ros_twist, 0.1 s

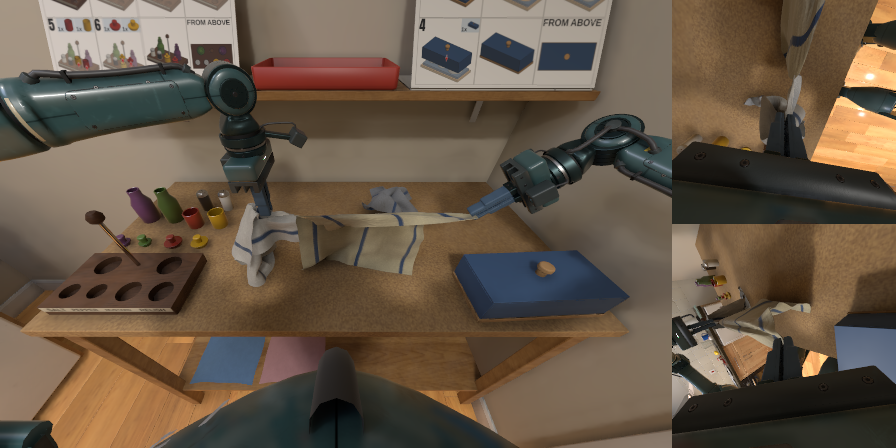R 471 -283 230, 1 72 -69, 0 -69 -72, 2. L 472 142 237, 1 -3 -100, -100 1 -1, 3. Base. Head 0 41. Camera 113 0 511, 75 0 -66, 0 -100 0

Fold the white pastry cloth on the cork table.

right_twist: {linear: {x: -0.003, y: -0.010, z: 0.003}, angular: {x: 0.00, y: 0.00, z: 0.00}}
right_gripper: {position: 0.002}
left_twist: {linear: {x: 0.000, y: 0.000, z: 0.000}, angular: {x: 0.00, y: 0.00, z: 0.00}}
left_gripper: {position: 0.000}
cmd_vel: {linear: {x: 0.000, y: 0.000}, angular: {z: 0.00}}
head: {pan: 0.00, tilt: 0.00}
